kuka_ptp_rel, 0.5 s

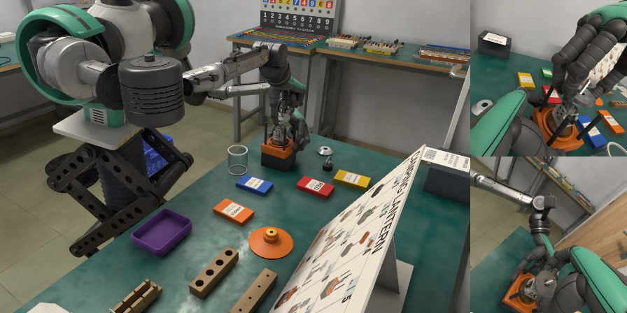R joints 99 28 -93 104 89 -50 3, 442 88 149, 0 1 -100, 27 96 1, 40, tips 15 20 124, 23 74 125, 6 75 125, -10 40 59, -21 40 53. L joints 7 26 -3 110 80 -66 11, 446 103 60, -23 -82 -53, -96 28 0, 70, tips 15 -5 125, 23 -90 127, 6 -90 124, -10 -43 56, -22 -42 51. Torso joints 236. Base. Camera 615 -797 561, -28 81 -52, 95 32 -1

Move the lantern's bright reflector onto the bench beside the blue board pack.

R: PTP_REL {A1 3.90, A2 7.45, A3 5.26, A4 6.78, A5 8.11, A6 -6.18, A7 -4.13}
R: GRIP(25.0)
R: SET_ring({ring_x -0.9, ring_y 0.7, ring_z -0.3})
L: PTP_REL {A1 0.02, A2 -0.07, A3 -0.13, A4 -0.21, A5 -0.07, A6 0.07, A7 -0.12}
L: GRIP(55.8)
SET_torso({t1 1.0})
